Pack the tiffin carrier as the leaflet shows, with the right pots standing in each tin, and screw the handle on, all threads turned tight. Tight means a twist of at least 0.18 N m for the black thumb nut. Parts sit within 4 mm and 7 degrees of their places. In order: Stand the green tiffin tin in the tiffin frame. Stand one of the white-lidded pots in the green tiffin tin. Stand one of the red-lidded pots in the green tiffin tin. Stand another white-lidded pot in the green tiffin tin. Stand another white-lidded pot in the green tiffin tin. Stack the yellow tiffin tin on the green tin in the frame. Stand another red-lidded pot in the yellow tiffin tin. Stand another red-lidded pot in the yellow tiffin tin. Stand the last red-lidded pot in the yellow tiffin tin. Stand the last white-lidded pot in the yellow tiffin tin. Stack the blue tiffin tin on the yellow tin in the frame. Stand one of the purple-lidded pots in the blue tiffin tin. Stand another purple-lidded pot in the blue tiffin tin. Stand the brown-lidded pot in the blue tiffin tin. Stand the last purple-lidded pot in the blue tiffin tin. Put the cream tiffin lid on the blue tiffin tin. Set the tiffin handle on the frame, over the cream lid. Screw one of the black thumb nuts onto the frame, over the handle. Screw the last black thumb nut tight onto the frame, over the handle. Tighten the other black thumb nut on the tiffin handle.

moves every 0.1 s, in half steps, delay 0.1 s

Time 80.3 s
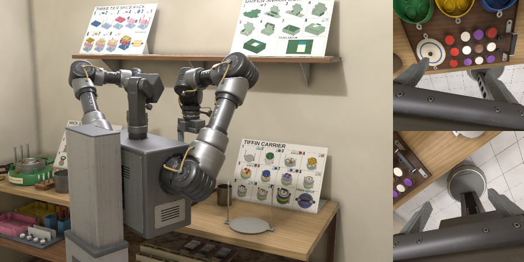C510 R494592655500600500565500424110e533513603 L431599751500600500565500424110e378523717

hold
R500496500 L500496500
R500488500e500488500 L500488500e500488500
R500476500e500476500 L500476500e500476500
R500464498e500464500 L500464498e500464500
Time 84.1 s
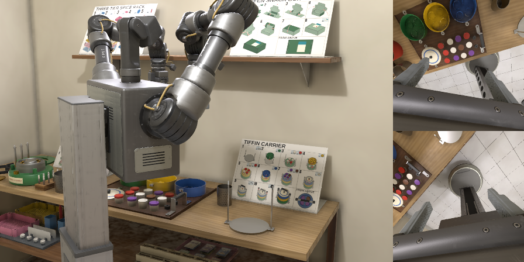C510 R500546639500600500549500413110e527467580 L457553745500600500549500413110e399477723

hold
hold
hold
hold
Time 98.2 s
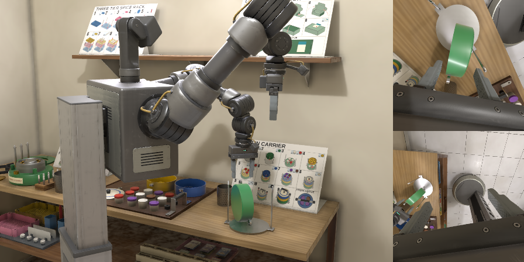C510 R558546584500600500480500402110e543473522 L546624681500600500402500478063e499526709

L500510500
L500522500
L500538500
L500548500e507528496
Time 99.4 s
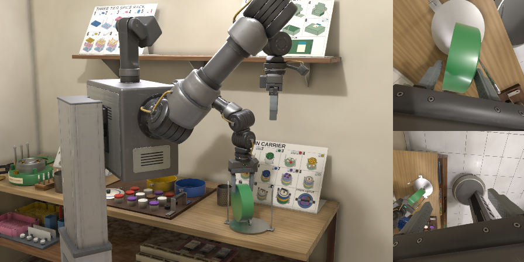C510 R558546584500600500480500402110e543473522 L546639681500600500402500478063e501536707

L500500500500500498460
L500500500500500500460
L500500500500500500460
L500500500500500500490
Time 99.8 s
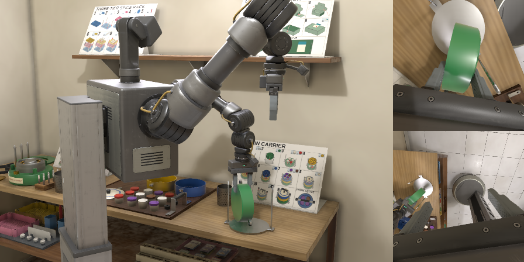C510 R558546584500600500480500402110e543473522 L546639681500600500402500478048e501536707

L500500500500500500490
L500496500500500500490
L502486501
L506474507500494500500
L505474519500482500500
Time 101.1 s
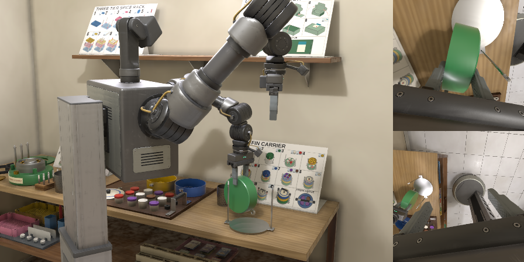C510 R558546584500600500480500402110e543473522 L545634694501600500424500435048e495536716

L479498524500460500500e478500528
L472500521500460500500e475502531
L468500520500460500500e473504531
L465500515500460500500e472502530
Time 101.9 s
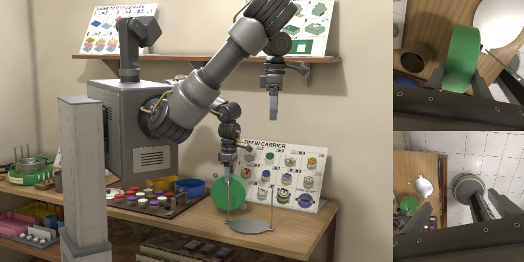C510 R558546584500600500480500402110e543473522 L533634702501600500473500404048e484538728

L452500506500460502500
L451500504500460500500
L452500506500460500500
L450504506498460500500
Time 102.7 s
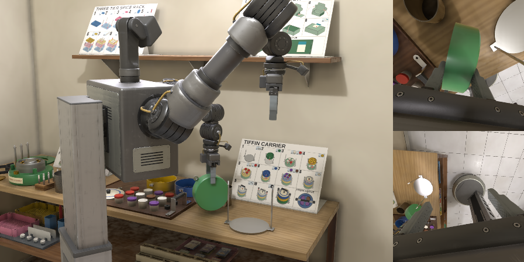C510 R558546584500600500480500402110e543473522 L514636704500600500527500404048e471542738

L500518500
L500508500
hold
hold
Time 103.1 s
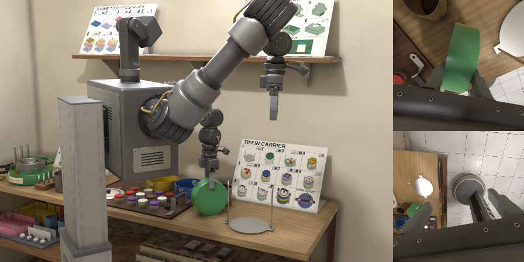C510 R558546584500600500480500402110e543473522 L514641704500600500530500405048e471545738

hold
hold
hold
L500502500500500500516
hold
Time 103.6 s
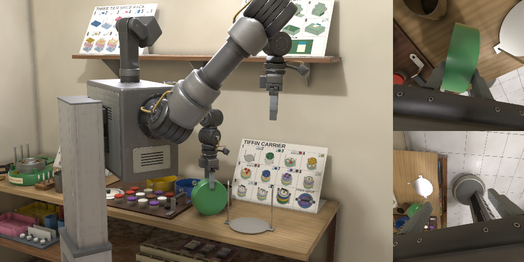C510 R558546584500600500480500402110e543473522 L514641704500600500530500405048e471545738

hold
hold
L500498500
L500484500
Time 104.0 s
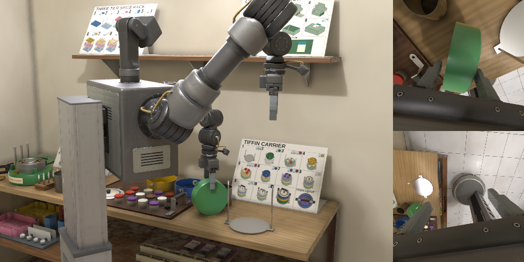C510 R558546584500600500480500402110e543473522 L513641704500600500530500405064e471545738

L500466500
L498450500496500499500
L499444502491500498497
L496456509480500495500
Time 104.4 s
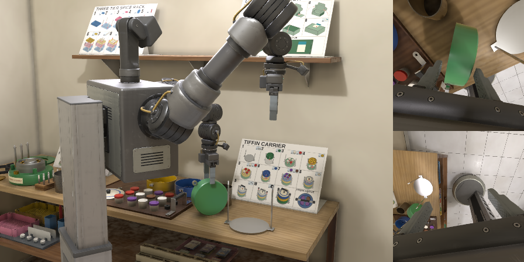C510 R558546584500600500480500402110e543473522 L513634704501600498530498405064e470542739

L496474516469500491496
L494490518462500489500
L494496518460500487497
L494496518460500487500
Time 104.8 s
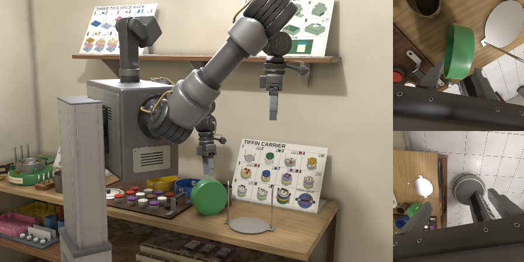C510 R558546584500600500480500402110e543473522 L513629706506598481529480407059e457541746

L494496516462500489500e439516519
L496496516462500489500
L498496515462500487494
L497498513462500487500
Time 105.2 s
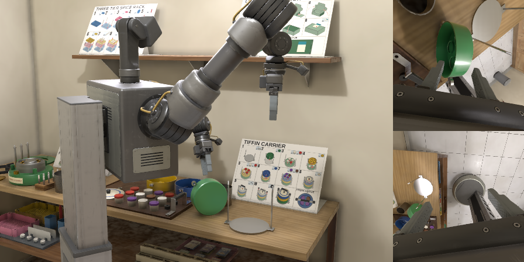C510 R558546584500600500480500402110e543473522 L511628710515586452526450418050e444545750

L497500511462500489496
L496502509462500489500
L498504507462498489496
L497506505462498487500
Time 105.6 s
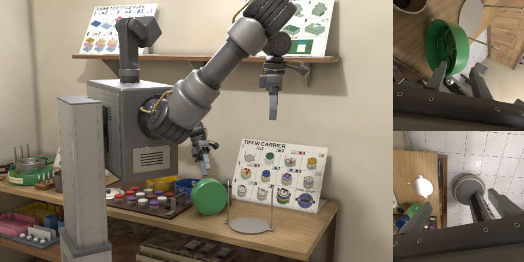C510 R558546584500600500480500402110e543473522 L511628713521569431521427434042e438551751

L499506504462500487496
L499508502464500488500
L500508500464500488495
L500510500462500489500
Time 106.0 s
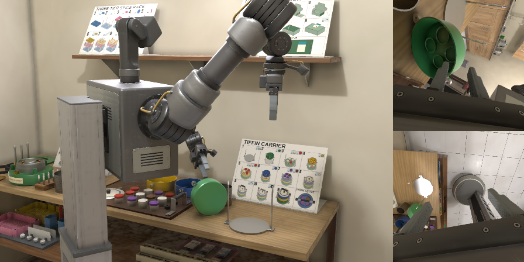C510 R558546584500600500480500402110e543473522 L510630714527546415514411456033e437559750

L500510500460500487496
L500512500462500487500
L500510500464500488497
L500510500469500491500
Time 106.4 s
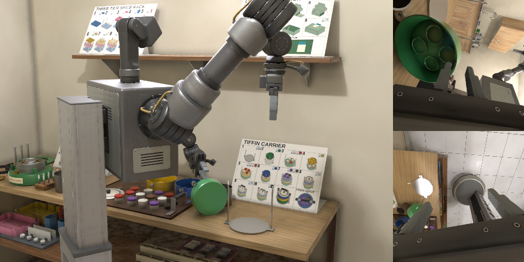C510 R558546584500600500480500402110e543473522 L510632714529519406505402481026e442570746

L500508498473500492500
L501508496480500495500
L501508496489498497500
L501506496493498498500
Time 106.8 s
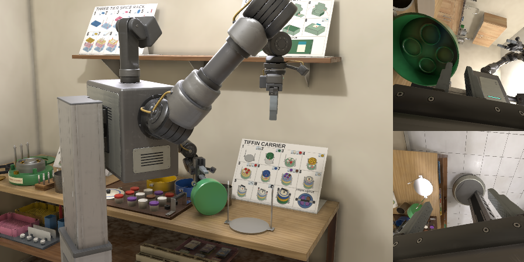C510 R558546584500600500480500402110e543473522 L511633713529502404501400498026e447579742

hold
hold
hold
L504498491
L505498480
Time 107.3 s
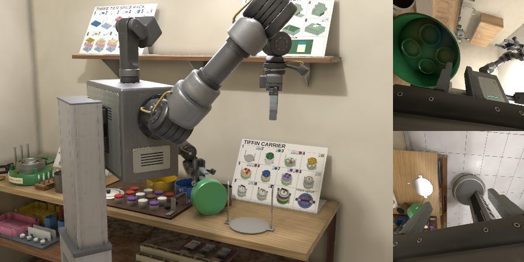C510 R558546584500600500480500402110e543473522 L511634713530500405500400500026e447581741

L507500471
L507500469
L507500471
L506500476
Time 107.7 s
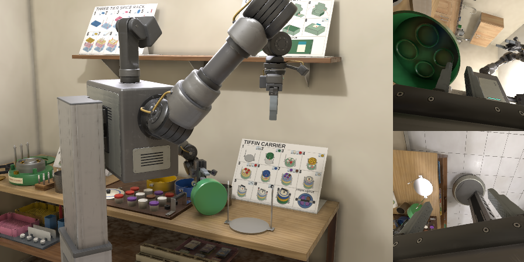C510 R558546584500600500480500402110e543473522 L512634709530500405500400500026e446582741

L505500486
L501500496
hold
L500500500502500500474
hold
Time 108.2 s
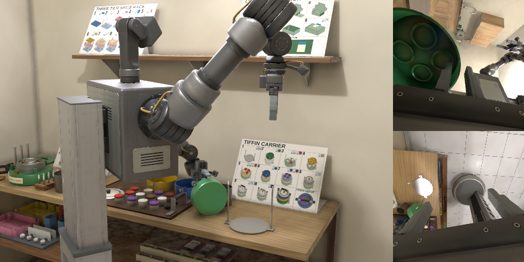C510 R558546584500600500480500402110e543473522 L513634705530500405500400500026e445582741

hold
hold
hold
hold
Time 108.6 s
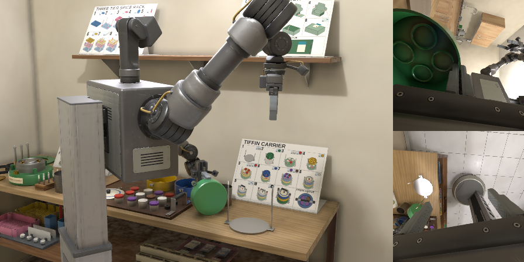C510 R558546584500600500480500402110e543473522 L513634705530501405500400499002e445582741

L500490498
L499474496
L497452495
L496432493502502501500
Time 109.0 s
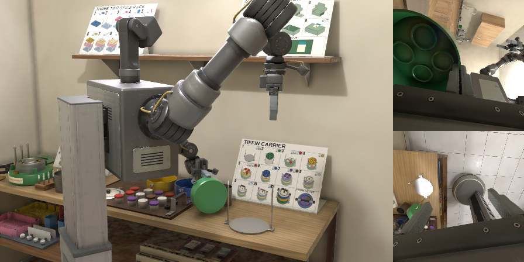C510 R558546584500600500480500402110e543473522 L513631704530501405500400499002e443581742

L496430491511502503500
L497442488524502504500e457446527
L497460488532502506500
L500472490537504509500
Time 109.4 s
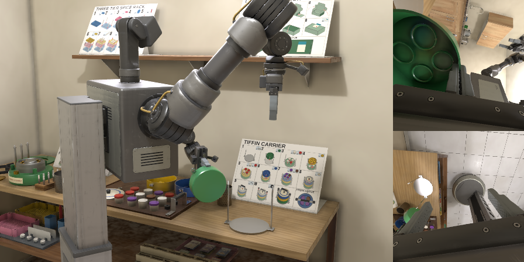C510 R558546584500600500480500402110e543473522 L512620703529510405502400490002e435574746

L500480490540504511500
L498484490539504509500
L496484493539506509500
L496484493539506509500
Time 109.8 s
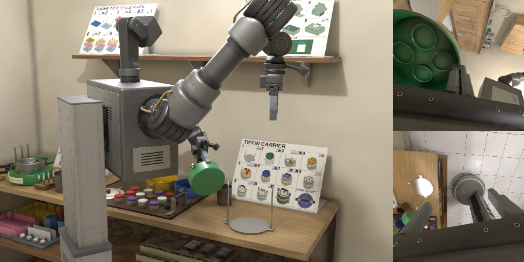C510 R558546584500600500480500402110e543473522 L512615700525540412509409460002e433563750

L498484492539506509500
L500484492539506509500
L502484491539508509500
L501486489539510507500
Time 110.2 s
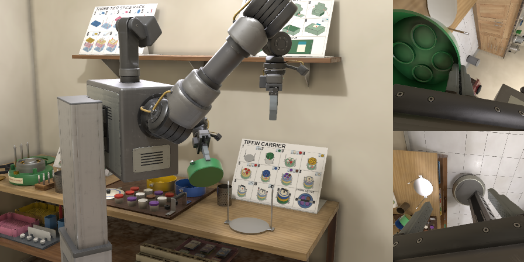C510 R558546584500600500480500402110e543473522 L512612699518565426512424436002e435554751

L505488486538514503500
L506488484537516501500
L511492479535518500500
L515494476532522496500
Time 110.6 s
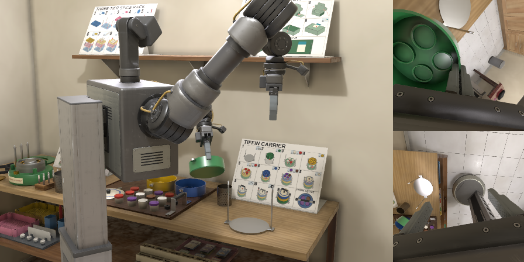C510 R558546584500600500480500402110e543473522 L512610697511581442508441419002e444546750

L516498473532526494500e563462478
L518498473530528495500e567450471
L518498471530528497500e572446466
L518496473528528497500e570442460
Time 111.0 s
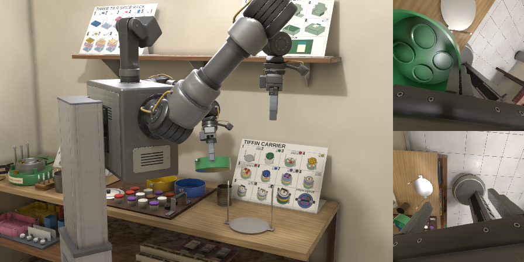C510 R558546584500600500480500402110e543473522 L516609691505593462488463408002e457538745

L518496473528530497500e571442454
L518498473527530500500e570448450
L519498470525532500500e572450441
L521498468522534499500e567454438
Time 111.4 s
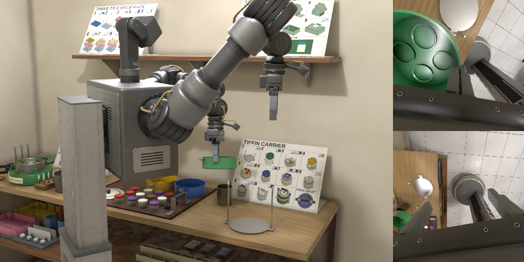C510 R558546584500600500480500402110e543473522 L520609685500598480468481407002e471527737

L522498466520536497500e560466442
L522500464516536498500e554480445
L522502464512538497500e548490451
L524502463507540496500e539494457
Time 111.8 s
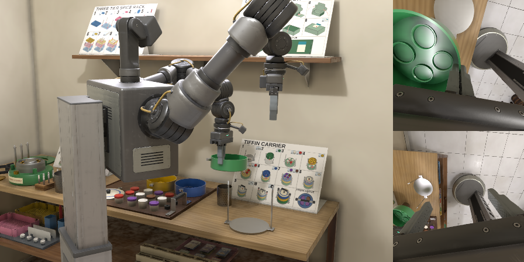C510 R558546584500600500480500402110e543473522 L525609678497600493445493417002e484520725

L526502463505540495500e535492458
L524502463503538497500e533490457
L525504461503540497500
L525504459503540497500
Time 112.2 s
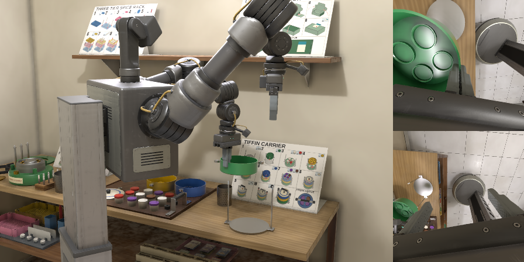C510 R558546584500600500480500402110e543473522 L530610671498600497424497435002e492519716

L525510461505540495500
L522520464505538497500
L516536473503530497500
L509554485
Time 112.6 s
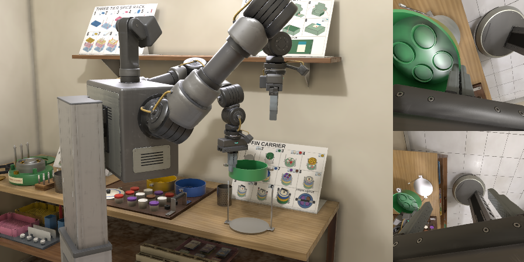C510 R558546584500600500480500402110e543473522 L534613664500600500410499456002e498519707

L503560497
L500554502
L499534502
L498514499
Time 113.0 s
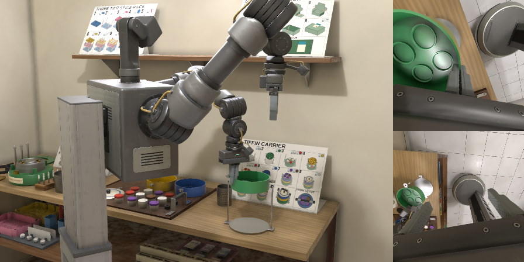C510 R558546584500600500480500402110e543473522 L535625662500600500408500462002e501527705

L500502498
hold
hold
L500504500
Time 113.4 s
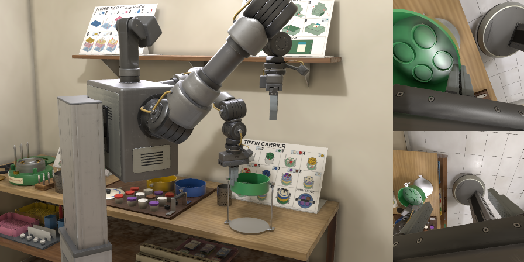C510 R558546584500600500480500402110e543473522 L535626662500600500408500462002e502529705

L501510498500500498500
L501514498
L500514498
hold
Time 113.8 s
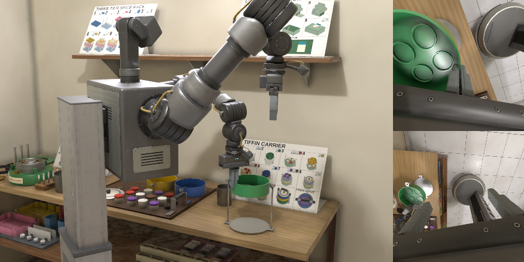C510 R558546584500600500480500402110e543473522 L536628661501600500408500462002e502531705

hold
hold
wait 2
L500512500
L500530500e505516495
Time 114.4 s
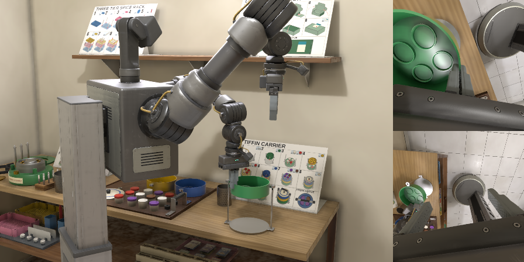C510 R558546584500600500480500402110e543473522 L535629661501600500408501462002e502531705

L500552500e507532494
L500566500e507546494
L498576500e509554494
L500576500
